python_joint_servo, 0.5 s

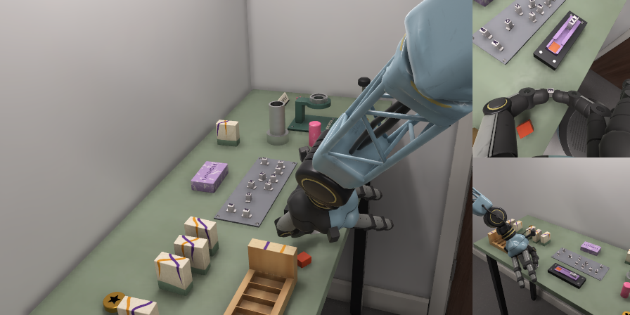R joints -49 56 -57 131 36 13 134, 555 -156 27, 8 -59 -81, -96 -28 11, 5, tips 0 -16 158, 30 126 155, 0 12 160, -30 126 156. Torso joints 520. Camera 563 624 606, 15 -87 -48, -99 -13 -7
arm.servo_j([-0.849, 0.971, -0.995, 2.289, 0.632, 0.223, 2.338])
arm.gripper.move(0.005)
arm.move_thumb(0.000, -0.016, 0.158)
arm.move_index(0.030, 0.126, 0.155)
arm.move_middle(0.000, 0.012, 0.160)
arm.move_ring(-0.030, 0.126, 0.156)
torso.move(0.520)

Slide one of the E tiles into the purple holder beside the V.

arm.servo_j([-0.909, 1.063, -1.008, 2.296, 0.661, 0.184, 2.389])
arm.gripper.move(0.000)
arm.move_thumb(0.000, -0.011, 0.155)
arm.move_middle(0.000, 0.005, 0.157)
arm.move_ring(-0.030, 0.127, 0.156)
